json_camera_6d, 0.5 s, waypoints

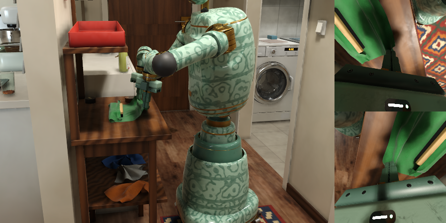R -143 -78 1793, -15 95 27, -63 11 -77, 2. L -99 -30 1611, -16 94 30, 87 27 -41, 2. Base. Camera 1324, 0 -95 -31
{"right": {"position": [-0.143, -0.078, 1.793], "rotation": [0.760, 0.286, -0.583, -0.632, 0.115, -0.767], "gripper": 0.002}, "left": {"position": [-0.099, -0.030, 1.611], "rotation": [0.465, -0.195, 0.863, 0.871, 0.273, -0.408], "gripper": 0.002}, "base": [0.000, 0.000, 0.000]}

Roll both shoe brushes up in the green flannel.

{"right": {"position": [-0.163, -0.105, 1.781], "rotation": [0.630, 0.366, -0.685, -0.715, -0.070, -0.695], "gripper": 0.002}, "left": {"position": [-0.121, -0.058, 1.597], "rotation": [0.307, -0.163, 0.938, 0.899, 0.372, -0.230], "gripper": 0.000}, "base": [0.000, 0.000, 0.000]}
